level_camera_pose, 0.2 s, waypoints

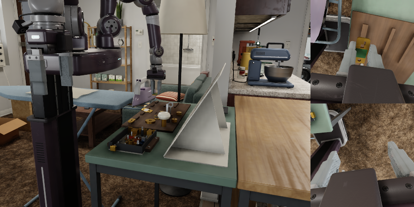R -233 103 566, 1 100 1, -20 1 -98, 94. L 8 277 1339, 0 100 0, 96 0 -29, 25. Base. Camera 352, 0 25 97, 100 -1 0
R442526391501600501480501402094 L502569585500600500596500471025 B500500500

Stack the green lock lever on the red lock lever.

L500567572500600499596500471000
